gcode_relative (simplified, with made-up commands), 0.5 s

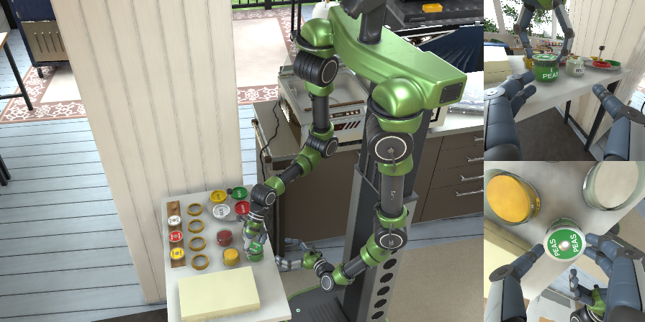R 384 -71 930, -1 -1 -100, -82 -57 1, 61, tips 0 -39 146, 12 39 147, -12 38 147. L 278 -35 899, 71 -70 0, -70 -71 0, 87, tips 0 53 145, 12 -52 146, -12 -52 146. Base. Camera 764 1060 2336, -23 -74 -63, -94 33 -5

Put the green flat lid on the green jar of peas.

T1 G91 G1 X0.1 Y-0.2 Z-2.5 A0.0 B0.0 C0.0 S64.1
T1 M100 (thumb) 0.0 -3.5 0.1
T1 M100 (index) 0.0 3.9 0.1
T1 M100 (middle) 0.0 3.6 0.0
T2 G91 G1 X0.0 Y0.0 Z0.0 A0.0 B0.0 C0.0 S87.9
